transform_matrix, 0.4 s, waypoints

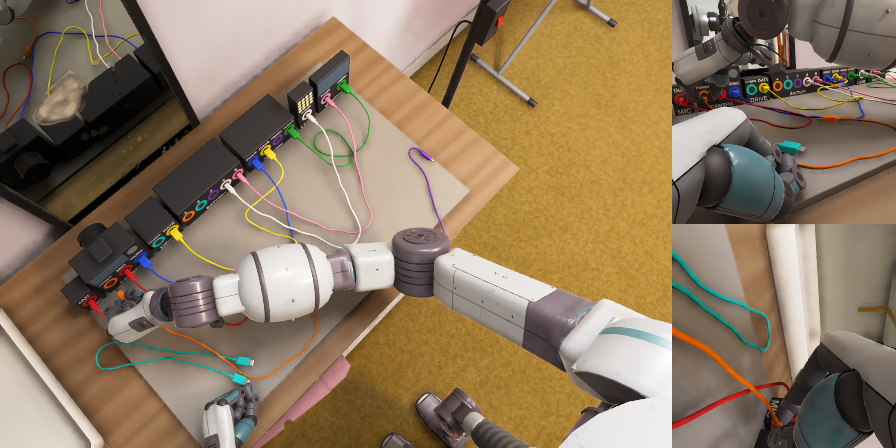R 810 289 63, 77 2 -64, 0 100 3, 0, tips 23 44 153, 24 71 155, 9 56 78. L 484 238 -6, 15 -55 -82, -94 18 -29, 0, tips 46 -81 125, 29 -56 79, 8 -50 80. Base. Camera 374 84 1095, 22 -22 -95, -70 -71 0
right matrix: -0.640 -0.003 0.768 0.810 0.020 1.000 0.021 0.289 -0.768 0.028 -0.640 0.063; gripper: 0.000; thumb: 0.023 0.044 0.153; index: 0.024 0.071 0.155; middle: 0.009 0.056 0.078
left matrix: -0.310 -0.940 0.145 0.484 -0.812 0.182 -0.555 0.238 0.495 -0.290 -0.819 -0.006; gripper: 0.000; thumb: 0.046 -0.081 0.125; index: 0.029 -0.056 0.079; middle: 0.008 -0.050 0.080
base: 0.000 0.000 0.000

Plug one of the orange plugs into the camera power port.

right matrix: -0.598 0.029 0.801 0.822 0.039 0.999 -0.007 0.291 -0.800 0.027 -0.599 0.063; thumb: 0.025 0.060 0.148; index: 0.027 0.055 0.150; middle: 0.009 0.056 0.079
left matrix: -0.306 -0.942 0.139 0.485 -0.804 0.178 -0.567 0.238 0.509 -0.285 -0.812 -0.017; thumb: 0.043 -0.081 0.126; index: 0.029 -0.055 0.080; middle: 0.008 -0.050 0.082
